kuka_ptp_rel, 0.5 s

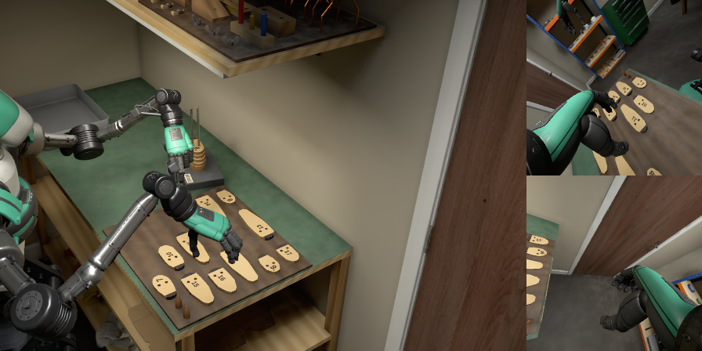R joints 80 66 -45 101 -115 94 -143, 523 -362 348, 1 0 -100, 98 -21 1, 61, tips 15 9 124, 21 85 126, 4 85 125, -12 86 122, -28 88 109. L joints 59 29 -26 89 82 -103 -45, 507 140 238, 1 -1 -100, -7 100 -1, 67, tips 15 -6 124, 24 -88 125, 6 -88 126, -10 -40 66, -21 -39 60. Torso joints 296. Base. Camera 329 -1376 1248, 24 80 -56, 96 -27 3

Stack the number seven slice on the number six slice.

R: GRIP(62.1)
L: PTP_REL {A1 2.79, A2 -7.61, A3 -10.80, A4 -4.88, A5 4.47, A6 0.15, A7 -11.98}
L: GRIP(67.7)
